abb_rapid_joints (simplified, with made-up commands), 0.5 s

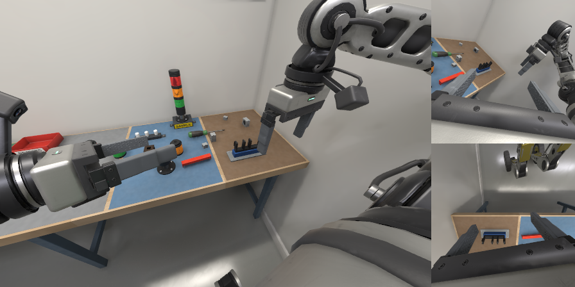R joints -5 102 32 134 -62 100 -129, 266 -303 262, 0 0 -100, 0 100 0, 110. L joints 38 28 -32 140 -111 60 23, 328 -37 308, 22 -95 -20, -89 -28 36, 110. Torso joints 388. Base. Head -29 40. Camera 114 -42 470, 67 -37 -65, -49 -87 0
T_ROB_R: MoveAbsJ [-5.1,102.3,32.0,134.3,-62.3,99.6,-129.2], v10, fine, tool0;
T_ROB_R: g_MoveTo 110.0;
T_ROB_L: MoveAbsJ [37.7,27.7,-31.6,139.6,-110.6,60.0,23.2], v10, fine, tool0;
T_ROB_L: g_MoveTo 110.0;
Set_torso [387.8];
Set_base [0.0,0.0,0.0];
Set_head [-29.3,40.3];

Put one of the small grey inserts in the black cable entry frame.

T_ROB_R: MoveAbsJ [-6.4,109.8,34.9,135.5,-56.4,94.1,-125.9], v60, fine, tool0;
T_ROB_L: MoveAbsJ [37.6,27.8,-31.5,139.6,-110.5,59.9,23.1], v10, fine, tool0;
